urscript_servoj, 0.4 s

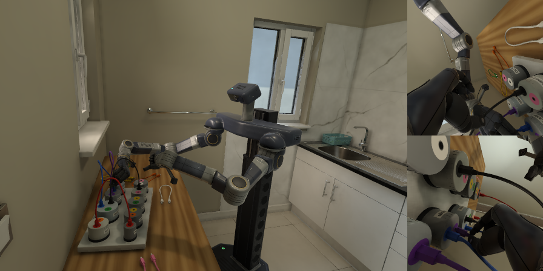R joints 44 68 -56 55 107 -68 -133, 686 -245 959, 80 23 -55, -28 96 0, 0, tips 16 40 123, 17 54 126, 6 44 70, -10 40 62, -21 40 56. L joints 9 80 -71 65 124 -56 -128, 534 -179 1041, 49 -74 -47, 83 55 0, 15, tips 17 -25 107, 17 -68 108, 7 -44 74, -10 -40 66, -21 -39 59. Torso joints 518. Base. Camera 983 810 1504, -61 -75 -26, -79 61 6
servoj([0.7720, 1.1795, -0.9767, 0.9559, 1.8716, -1.1889, -2.3147]) # right
rq_move(255) # right
set_thumb([0.016, 0.040, 0.123]) # right
set_index([0.017, 0.054, 0.126]) # right
set_middle([0.006, 0.044, 0.070]) # right
set_ring([-0.010, 0.040, 0.062]) # right
set_little([-0.021, 0.040, 0.056]) # right
servoj([0.1541, 1.4010, -1.2377, 1.1408, 2.1680, -0.9702, -2.2272]) # left
rq_move(214) # left
set_thumb([0.017, -0.025, 0.107]) # left
set_index([0.017, -0.068, 0.108]) # left
set_middle([0.007, -0.044, 0.074]) # left
set_ring([-0.010, -0.040, 0.066]) # left
set_little([-0.021, -0.039, 0.059]) # left
set_torso([0.518])
set_base([0.000, 0.000, 0.0000])

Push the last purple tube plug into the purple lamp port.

servoj([0.7659, 1.1717, -1.0008, 0.9191, 1.8935, -1.1722, -2.3582]) # right
set_thumb([0.016, 0.041, 0.123]) # right
set_index([0.018, 0.045, 0.123]) # right
set_ring([-0.010, 0.041, 0.063]) # right
set_little([-0.021, 0.040, 0.057]) # right
servoj([0.1491, 1.4003, -1.2366, 1.1302, 2.1698, -0.9739, -2.2324]) # left
rq_move(212) # left
set_thumb([0.017, -0.025, 0.106]) # left
set_little([-0.022, -0.039, 0.058]) # left
set_base([0.000, 0.000, -0.0001])
